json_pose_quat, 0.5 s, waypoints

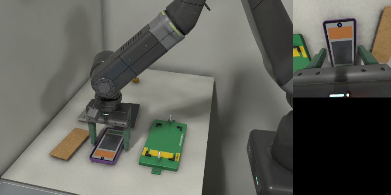R 578 25 22, 0 0 -100, 100 -9 0, 84. Camera 401 703 566, 10 -86 -50, -99 -13 3
{"arm": {"position": [0.578, 0.025, 0.022], "rotation": [0.000, -0.737, -0.676, 0.000], "gripper": 0.084}}

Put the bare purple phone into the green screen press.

{"arm": {"gripper": 0.056}}
